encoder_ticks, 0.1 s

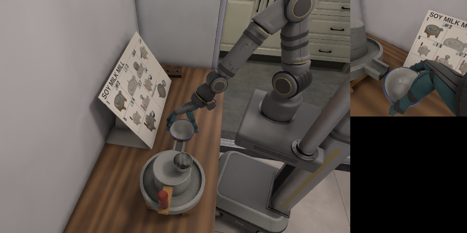R joints 27 15 63 136 1 -6 22, 366 278 93, -13 44 -89, 96 28 -1, 81, tips 12 -15 101, 19 90 104, 3 84 105. Torso joints 506. Base. Camera 156 753 761, 29 -59 -75, -90 -43 -1
2358,2214,2760,3596,2055,1981,2296,81,12,-15,101,19,90,104,3,84,105,506,0,0,2048

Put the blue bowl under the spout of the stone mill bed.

2179,2265,2579,3617,2103,1888,2241,74,11,-3,104,16,76,108,4,74,105,506,0,0,2048
